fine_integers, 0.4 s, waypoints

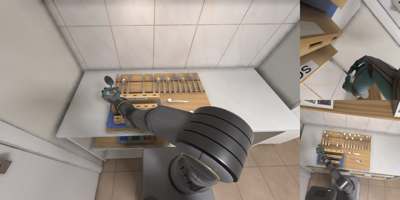R 411 329 178, 100 8 -1, -7 100 5, 2, tips 15 28 90, 16 49 92, 5 37 56. Base. Head -2 53. Camera 13 157 594, 60 -2 -80, -3 -100 0
41085,32901,17809,-234,15785,950,233,1450,2795,8976,1600,4905,9175,543,3672,5550,0,0,0,-336,9273

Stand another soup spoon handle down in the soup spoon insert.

41101,32896,17823,-230,15778,953,640,1443,2549,9069,1500,5304,9172,543,3652,6197,24,-1,0,-343,9270
